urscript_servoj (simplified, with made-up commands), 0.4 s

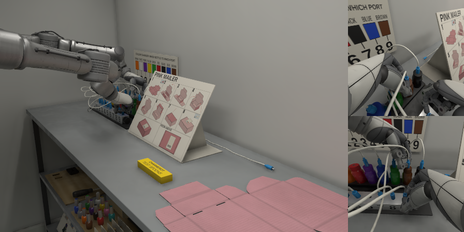R joints 79 0 -80 47 -140 47 -71, 718 255 907, 13 50 -85, 96 -26 -1, 1, tips 18 38 122, 19 63 124, 7 49 67, -11 47 60. L joints 72 46 -75 50 128 -48 -14, 809 251 962, -22 -44 -87, -91 41 2, 0, tips 18 -39 122, 19 -63 123, 7 -48 71, -11 -44 64. Torso joints 790. Base. Camera 26 -1246 1361, 53 80 -28, 83 -55 -1
right: servoj([1.3858, 0.0072, -1.3902, 0.8173, -2.4496, 0.8231, -1.2473])
right: rq_move(251)
right: set_thumb([0.018, 0.038, 0.122])
right: set_index([0.019, 0.063, 0.124])
right: set_middle([0.007, 0.049, 0.067])
right: set_ring([-0.011, 0.047, 0.060])
left: servoj([1.2517, 0.7966, -1.3007, 0.8721, 2.2269, -0.8381, -0.2453])
left: rq_move(255)
left: set_thumb([0.018, -0.039, 0.122])
left: set_index([0.019, -0.063, 0.123])
left: set_middle([0.007, -0.048, 0.071])
left: set_ring([-0.011, -0.044, 0.064])
set_torso([0.790])
set_base([0.000, 0.000, 0.0000])

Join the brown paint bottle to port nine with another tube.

right: servoj([1.3852, 0.0056, -1.3903, 0.8150, -2.4498, 0.8217, -1.2477])
right: rq_move(241)
right: set_thumb([0.017, 0.034, 0.122])
right: set_index([0.018, 0.068, 0.123])
right: set_middle([0.007, 0.048, 0.068])
right: set_ring([-0.011, 0.046, 0.061])
left: rq_move(227)
left: set_thumb([0.017, -0.031, 0.122])
left: set_index([0.018, -0.071, 0.124])
left: set_middle([0.007, -0.047, 0.079])
left: set_ring([-0.011, -0.043, 0.072])
